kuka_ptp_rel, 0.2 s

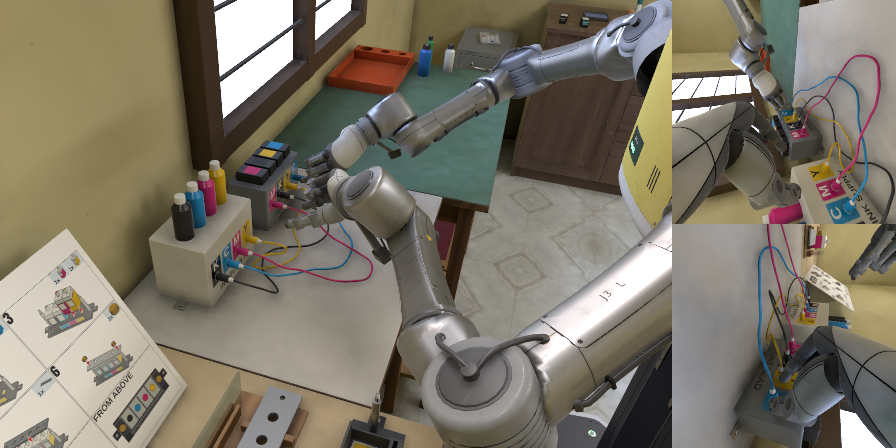R joints 29 58 -54 103 23 -17 -27, 700 -268 70, 81 -10 -58, 13 99 0, 11, tips 15 31 134, 16 70 135, 7 47 79, -11 43 71. L joints 50 49 -69 119 19 -34 -16, 643 29 171, 80 -12 -59, 15 99 0, 30, tips 13 -18 134, 16 -83 136, 7 -47 80, -11 -44 71. Torso joints 754. Base. Camera 450 813 727, 14 -80 -58, -98 -20 4

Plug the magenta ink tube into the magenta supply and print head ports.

R: PTP_REL {A1 -1.76, A2 2.75, A3 2.01, A4 6.39, A5 -1.26, A6 -3.39, A7 2.21}
R: GRIP(12.9)
R: SET_thumb({thumb_x 0.1, thumb_y -2.8, thumb_z 0.1})
R: SET_index({index_x 0.0, index_y 2.1, index_z 0.0})
R: SET_middle({middle_x -1.0, middle_y -0.1, middle_z 1.1})
SET_base({forward -0.3, left 0.0, turn_left -0.03})
